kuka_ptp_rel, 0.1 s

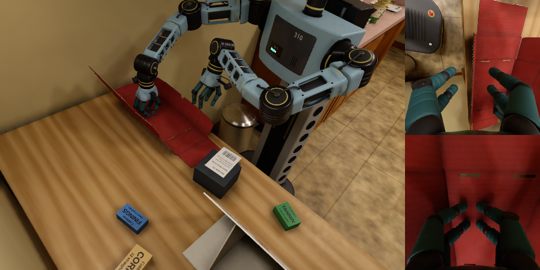R joints 80 35 -102 68 -92 70 22, 562 -230 797, 1 0 -100, -97 -22 0, 13, tips 19 -16 130, 19 14 130, -19 14 130, -19 -12 130. L joints 69 -3 -85 95 -125 102 106, 376 -96 890, 24 6 -97, 94 22 25, 55, tips 18 35 131, 19 -36 131, -19 -36 131, -19 36 131. Torso joints 681. Base. Camera 880 594 1541, -43 -57 -70, -85 51 11

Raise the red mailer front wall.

R: PTP_REL {A1 -0.08, A2 -1.37, A3 0.23, A4 -1.98, A5 0.28, A6 0.25, A7 -0.66}
R: GRIP(2.3)
R: SET_thumb({thumb_x 0.0, thumb_y 1.4, thumb_z 0.3})
R: SET_index({index_x 0.0, index_y -2.3, index_z -0.6})
R: SET_middle({middle_x 0.0, middle_y -1.3, middle_z -0.6})
R: SET_ring({ring_x 0.0, ring_y 1.6, ring_z -1.1})
L: PTP_REL {A1 0.18, A2 0.37, A3 0.16, A4 -0.36, A5 0.07, A6 -0.31, A7 -0.67}
L: GRIP(55.7)
SET_base({forward -4.9, left -0.3, turn_left -0.13})
